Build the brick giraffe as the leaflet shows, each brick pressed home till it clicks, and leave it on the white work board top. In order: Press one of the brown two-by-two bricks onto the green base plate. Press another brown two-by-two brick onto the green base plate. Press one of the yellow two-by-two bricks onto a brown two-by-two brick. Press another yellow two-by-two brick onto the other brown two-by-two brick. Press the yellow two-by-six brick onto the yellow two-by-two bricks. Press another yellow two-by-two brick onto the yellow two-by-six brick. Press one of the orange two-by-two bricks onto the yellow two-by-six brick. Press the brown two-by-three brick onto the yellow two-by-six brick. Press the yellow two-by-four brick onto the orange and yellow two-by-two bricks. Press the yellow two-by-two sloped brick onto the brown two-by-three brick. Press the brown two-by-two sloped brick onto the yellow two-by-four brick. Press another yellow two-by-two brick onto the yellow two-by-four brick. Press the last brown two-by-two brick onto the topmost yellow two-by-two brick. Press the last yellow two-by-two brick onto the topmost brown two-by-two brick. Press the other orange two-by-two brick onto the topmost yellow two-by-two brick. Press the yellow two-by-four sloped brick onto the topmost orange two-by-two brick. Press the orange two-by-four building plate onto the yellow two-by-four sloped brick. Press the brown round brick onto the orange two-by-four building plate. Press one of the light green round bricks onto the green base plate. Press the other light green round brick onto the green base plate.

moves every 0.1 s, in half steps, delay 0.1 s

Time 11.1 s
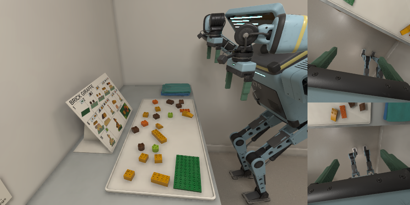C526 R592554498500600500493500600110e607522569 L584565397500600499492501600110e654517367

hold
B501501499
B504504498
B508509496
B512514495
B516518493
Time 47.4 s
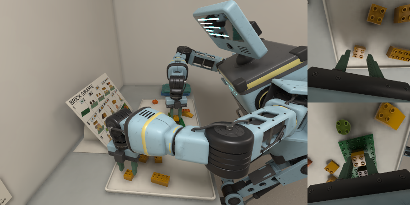C526 R531622445500600501600500507031e550547516 L476622355500600500593500465045e543563316

L502518502
hold
hold
R502502500498500500510 L498500500500500500476
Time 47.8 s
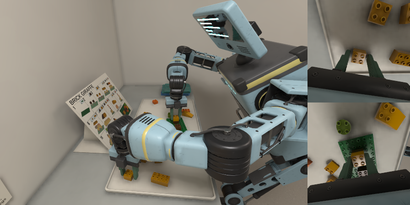C526 R531622445500600500600500507031e550548517 L476627356500600500594501465045e543565316

hold
L500500500
hold
hold
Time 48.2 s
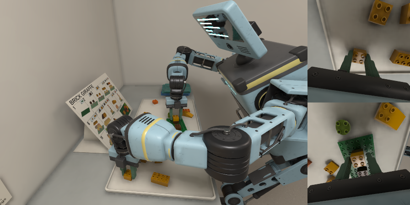C526 R532622445500600500600500507041e550548517 L476627356500600500594501465031e543565316

hold
R498476502 L502472502
R489454505500502500500 L507446511500498500500
R462442520500508500500e511472507 L533444544500492500500e502468500
R432444537500514498503e513476513 L562460579500486498500e500472500
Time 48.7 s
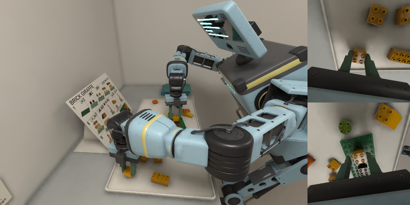C526 R530616446500600500600500505041e552544518 L478620358499600501594501466030e543561316

R408454550500518498500 L576476601500484498500e495480510
R397470555502520500500 L583488609500482498500e488488519
R393492557502520500500 L584494614500482498500e483488530
R395514557500520500500 L586494614500480498500e478486540
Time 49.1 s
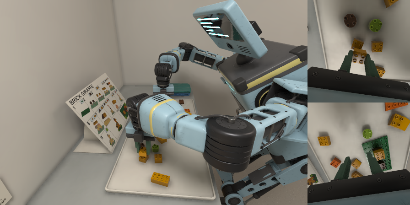C526 R512607455500600500600500493044e552543520 L492615376499600500597501476030e542558318

R400532554500520502500 L587494612500480498500e475484548
R410544547502518502500 L586494612500482498500
R442548530502512502500 L587492612502482498500
R474546513 L587496612500482498500e471484579
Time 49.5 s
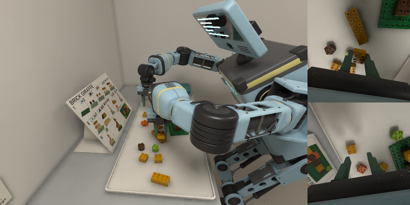C526 R491612466501600499598499479044e549550515 L511614401499600500600501491030e537555328

R492528503 L583494609500482498500
L576498599500482498500
L551518566502488500500
L525540529
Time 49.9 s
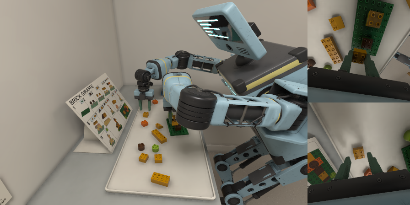C526 R487618468500600500597500477044e548554514 L528613424500600499600500504030e531552347

L507530507
hold
L500500500500498500500
hold
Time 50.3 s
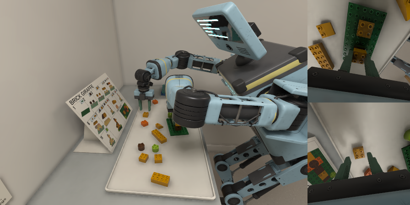C526 R487618468500600500597500477044e548554514 L531618428500600500600500506030e530555351

hold
L498504500
L498508500
L500512502
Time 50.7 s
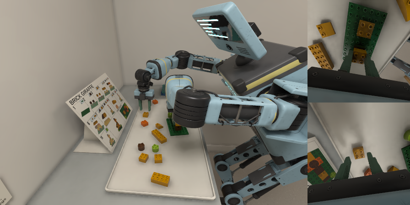C526 R487618468500600500597500477044e548554514 L531619428500600500600500507030e530555351

L500514500
L500518500
L500524500
L500522500
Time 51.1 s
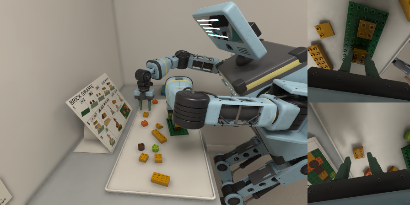C526 R487618468500600500597500477044e548554514 L531621428499600500600501507030e529556351

hold
hold
L500510498
L500502500500500498511
L500500500
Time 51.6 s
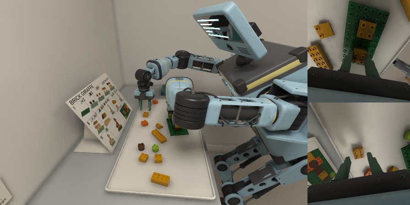C526 R487618468500600500597500477044e548554514 L531621428499600500600501507030e529556352

hold
hold
L500496500
L498472498
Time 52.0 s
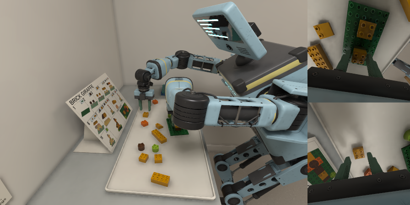C526 R487618468500600500597500477044e548554514 L531621428500600500600500507041e529557351

L490450495500496500500
L454452475500476500500e511470475
L419470453498456500503
L398490441498446498500
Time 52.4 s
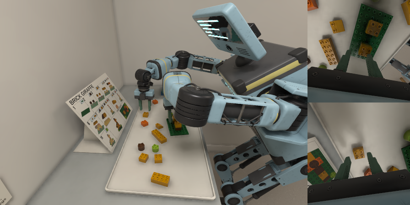C526 R487619468500600500597500477044e548554514 L525613424500600500598500519042e531552349

L398506441500446500500
L430528458500462500500
L466538480500482502500
L489528493
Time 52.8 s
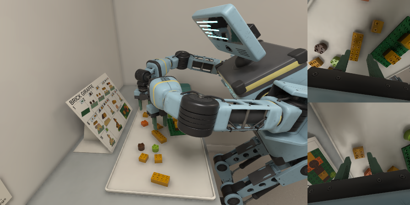C526 R487618468500600500597500477044e548555515 L507615414501600500587499550044e532555341

L496510498
L500502500500500500500
hold
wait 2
L498524500
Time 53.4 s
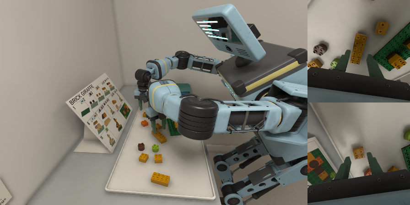C526 R487618468500600500597500477044e548555515 L506618413500600500586500551044e532557341

L496546498
L496548498
L498534498
L500518500
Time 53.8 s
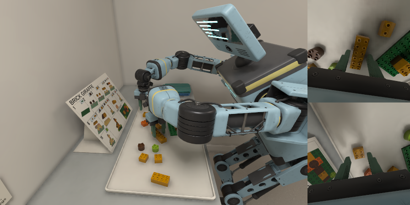C526 R487618468500600500597500477044e548555515 L506625413500600500586500551044e531561341

L500506500
hold
L502500500500500500476
hold
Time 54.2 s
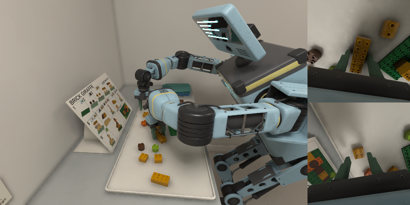C526 R487618468500600500597500477044e548555515 L506627413500600500586500551044e531562341

hold
hold
hold
hold
L500478500
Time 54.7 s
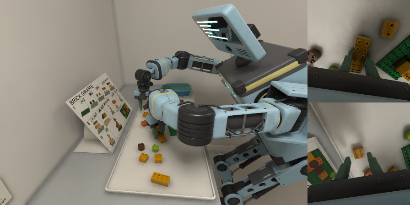C526 R487618468500600500597500477044e548555515 L506627413500600500586500551031e531562341

L504454504500502500500
Re500502500 L525440525500514500500e500462514
L551438548500528500500
L571446566500538500500
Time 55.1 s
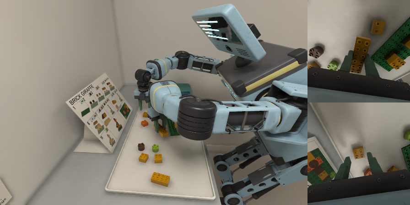C526 R487618468500600500597500477044e548555515 L511616418500600500591500542031e531555344

L582462575500544500500
L582474575500544500500
L571482566500538500500e496486560
L546506541500524498500e497494542
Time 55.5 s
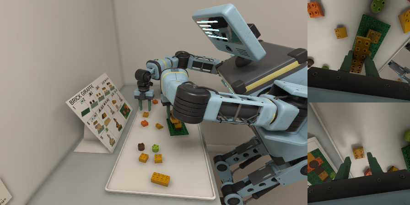C526 R487618468500600500597500477044e548555515 L528609434499600500599501511031e530551357

L520528516500510498500
L504526502
L500510500
hold
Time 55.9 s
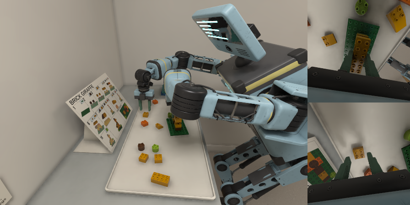C526 R487618468500600500597500477044e548555515 L531613436500600500600500507031e529553359

hold
L500506500
L500510500
L500512500
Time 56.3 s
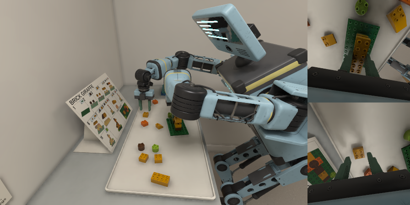C526 R487618468500600500597500477044e548555515 L531614436500600500600500507031e529553359

L500514500
L502524500
L502536500
L502536500
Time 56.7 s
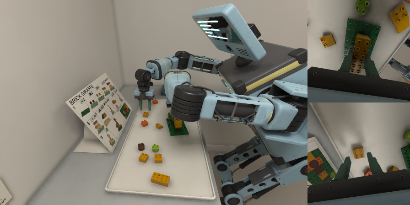C526 R487618468500600500597500477044e548555515 L531616436499600500600501507031e529555359

hold
hold
hold
R498524500500502498500 L502518500
R498546500 L502504500
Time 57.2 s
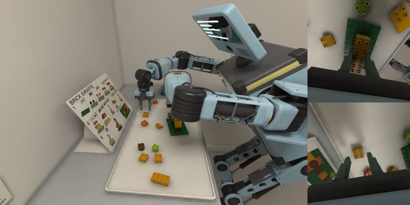C526 R487620468500600500597500476044e547556514 L531616436499600500600501507031e529555359

R498548502500502500500 L500502500
R498532502 L502500500
R500516500
R500506500
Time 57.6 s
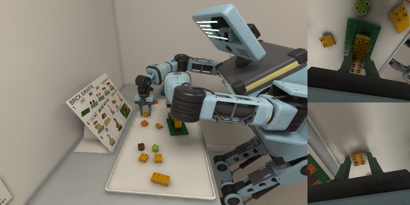C526 R487628468500600500597500475044e547560514 L531616436500600500600500507031e529555359

hold
R500500500500500500476 L500500500500502500511
R500500500
L500502500500500500500
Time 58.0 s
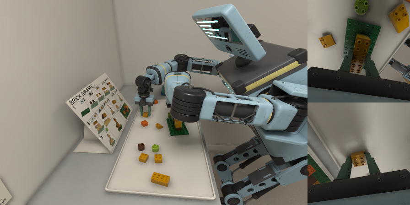C526 R487628468500600500597500476031e547560514 L531616436500600500600500506039e529555359

hold
L500500500
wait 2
L498476500
L491454493500498500500e507470493
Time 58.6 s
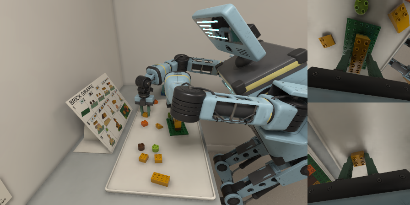C526 R487628468500600500597500476031e547560514 L531616436500600500600500507042e529555359

L465446468500488500500
L438450443500476500503
L419458427500470500500
R500496500 L412472420500468500500
